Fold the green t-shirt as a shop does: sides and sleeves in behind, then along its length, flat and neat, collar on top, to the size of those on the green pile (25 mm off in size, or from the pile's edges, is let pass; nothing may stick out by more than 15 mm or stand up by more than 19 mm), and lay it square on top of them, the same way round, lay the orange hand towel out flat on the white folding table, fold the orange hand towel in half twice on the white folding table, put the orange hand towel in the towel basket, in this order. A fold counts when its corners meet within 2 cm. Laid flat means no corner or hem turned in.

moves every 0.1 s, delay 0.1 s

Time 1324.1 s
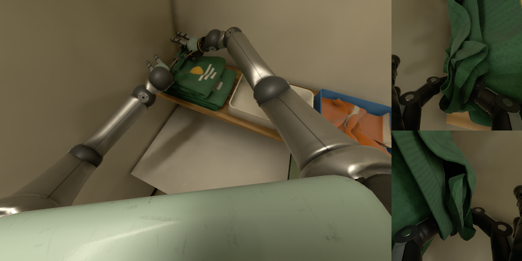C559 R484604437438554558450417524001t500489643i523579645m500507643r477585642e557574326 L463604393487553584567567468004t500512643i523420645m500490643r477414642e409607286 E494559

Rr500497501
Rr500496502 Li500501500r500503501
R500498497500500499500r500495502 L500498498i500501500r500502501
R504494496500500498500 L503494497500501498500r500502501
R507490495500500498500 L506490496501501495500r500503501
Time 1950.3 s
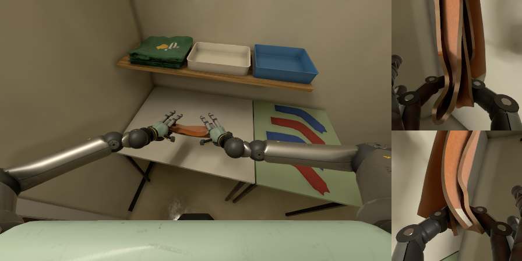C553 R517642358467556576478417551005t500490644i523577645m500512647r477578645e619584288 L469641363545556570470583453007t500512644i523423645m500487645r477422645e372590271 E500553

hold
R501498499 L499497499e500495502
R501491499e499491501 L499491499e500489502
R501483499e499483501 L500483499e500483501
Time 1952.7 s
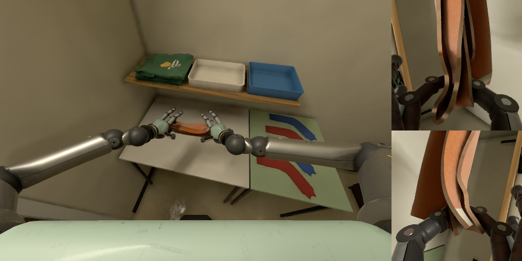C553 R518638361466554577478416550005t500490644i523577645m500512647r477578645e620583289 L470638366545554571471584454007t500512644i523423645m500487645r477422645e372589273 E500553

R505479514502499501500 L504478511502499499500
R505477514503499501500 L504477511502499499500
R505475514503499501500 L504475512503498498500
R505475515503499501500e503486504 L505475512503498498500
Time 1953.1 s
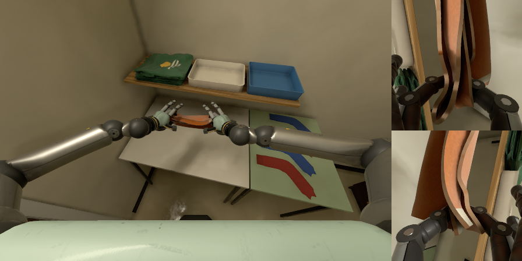C553 R519629367464551578479414546005t500490644i523577645m500512648r477578645e621579288 L472628372545551573473586456007t500512644i523423645m500487646r477422645e373588276 E500553

R505474515503499501500 L505474513503499498500
R506472515503499501500 L505473514503499498500e505493514
R506471515502499502500 L505472513502499498500
R506470516503499502500 L505470513503499499500
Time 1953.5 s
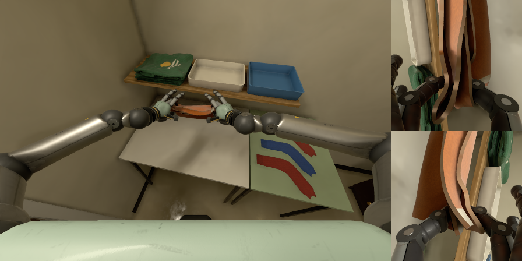C553 R522617374462547580479412542005t500490644i523577645m500512648r477578645e623573289 L474617378545547576476588460007t500512644i523423645m500487646r477422645e375586281 E500553

R505470515503498501500 L505469513503498499500
R505470514503498501500e501486503 L505470512503498498500
R505469514503499501500e500485504 L505469512
R505469513502500501500 L505469511502500499500
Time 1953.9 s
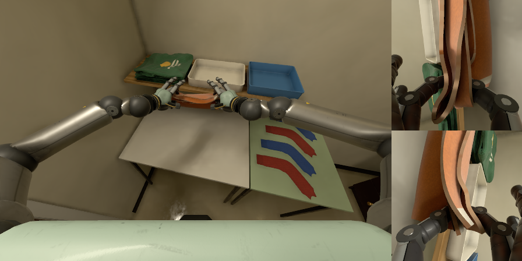C553 R524603382459542581480409538005t500490644i523577645m500512648r477578645e624567290 L477603385544543579479590463007t500512644i523423645m500487646r477422645e379582287 E500553

R505469513501500501500 L504469511
R504470512501500501500 L504471510501499499500
R504471511502500500500 L504471509
R504471510 L504471509501500499500
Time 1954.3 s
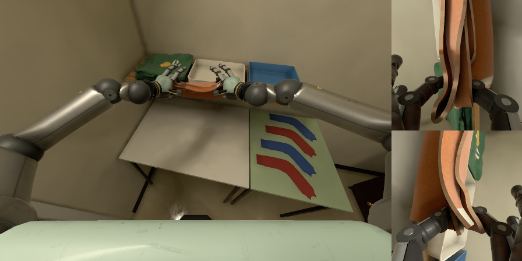C553 R526592388459541582482409536005t500490644i523577645m500513648r477578645e624563291 L478592389544541580480591465007t500512644i523423645m500487646r477422645e381579292 E500553

R503473509501500500500 L504473508501500499500
R503474508501499501500e496488505 L503474507501499499500
R503475508e498488504 L503475506e507489512
R504476507501500500500e497490504 L502476506501500499500e505487509
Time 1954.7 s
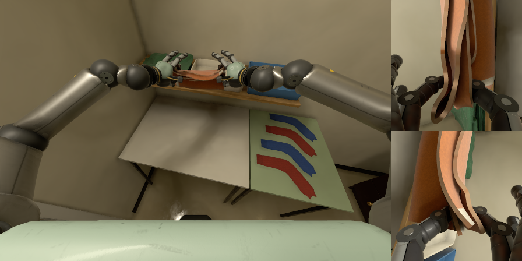C553 R528579393458539582482408535005t500490644i523577645m500513648r477578645e623557293 L480579394544539581481592466007t500512644i523423645m500487646r477422645e385573298 E500553

R503475507e497491505 L503475506
R502479506501500501500e498492504 L502480504501500500500m500545467
R501486503e497495503 L501485502
R501495500501500500500 L500496499
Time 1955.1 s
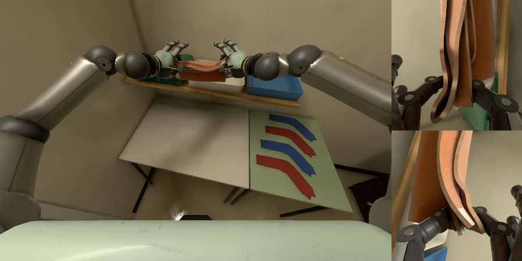C553 R528573396458538582483407534005t500490644i523577645m500513648r477578645e622555294 L481572396545538581481593467007t500512644i523423645m500487646r477422645e387570300 E500553

hold
hold
hold
hold
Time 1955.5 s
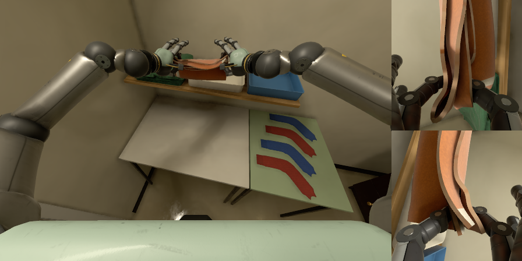C553 R529572396458538582483407533005t500490644i523577645m500513648r477578645e622554294 L481571396545538581481593467007t500512644i523423645m500487646r477422645e387570301 E500553

R499499497 L499499498
hold
L499499498
hold
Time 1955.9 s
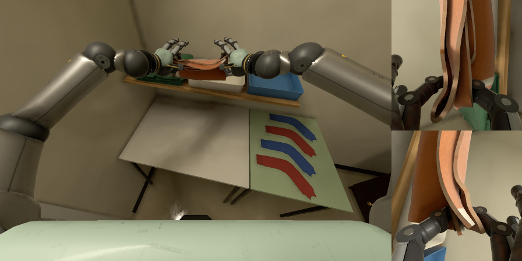C553 R528572395458537583483407533005t500490644i523577645m500513648r477578645e622554294 L481571396545538581481593467007t500512644i523423645m500487646r477422645e387570301 E500553

hold
B502501499
B508502496
L499499499 B517503491
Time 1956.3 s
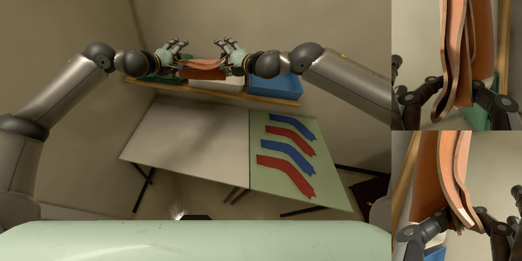C553 R528571396458537583483407533005t500490644i523577645m500513648r477578645e622554295 L481571396545538581481593468007t500512644i523423645m500487646r477422645e387570302 E500553

B525505487
B533507483
B539508480
B544509477
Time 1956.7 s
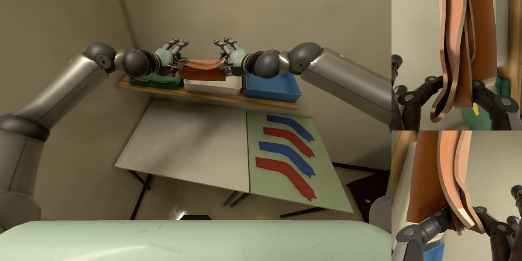C553 R528572396458538582483407533005t500490644i523577645m500513648r477578645e622554295 L481571397545538581481593467007t500512644i523423645m500487646r477422645e387570302 E500553

B547510476
B548510475
B547509475
B546509476
